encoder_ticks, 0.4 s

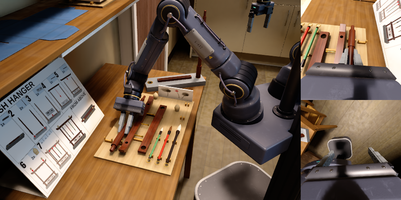R joints -1 2 7 106 -21 76 13, 369 -248 1039, 0 0 -100, 0 -100 0, 110. L joints 29 32 -17 108 -73 57 -32, 231 584 833, -49 56 -67, 75 66 0, 17. Torso joints 471. Base. Camera -481 884 1498, 71 -42 -57, -51 -86 -1
2042,2073,2124,3250,1812,2910,2196,110,2383,2416,1857,3279,1216,2700,1681,17,471,0,0,2048

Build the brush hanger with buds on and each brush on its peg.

2042,2073,2124,3249,1812,2911,2196,110,2368,2320,1898,3286,1276,2752,1602,0,471,0,0,2048
